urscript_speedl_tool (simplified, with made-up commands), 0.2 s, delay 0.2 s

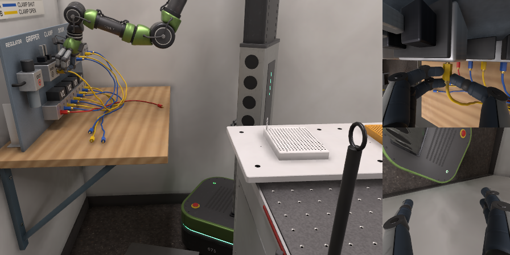R 308 723 1780, -40 91 3, -91 -40 -7, 126, tips 0 -75 146, 12 74 147, -12 74 147. L -514 272 1284, -30 84 -46, 2 49 87, 7, tips 0 14 128, 12 -13 130, -12 -6 131. Base. Camera 1346, 0 37 93, 100 1 0

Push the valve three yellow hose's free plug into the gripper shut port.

right: speedl(in_tool([0.000, 0.000, 0.000, 0.00, 0.00, 0.00]), a=5)
right: rq_move(0)
right: set_thumb([0.000, 0.000, 0.000])
right: set_index([0.000, 0.000, 0.000])
right: set_middle([0.000, 0.000, 0.000])
left: speedl(in_tool([0.000, 0.000, 0.000, 0.00, 0.00, 0.00]), a=5)
left: rq_move(255)
left: set_thumb([0.000, 0.000, 0.000])
left: set_index([0.000, 0.000, 0.000])
left: set_middle([0.000, 0.000, 0.000])
set_base([0.000, 0.000, 0.00])
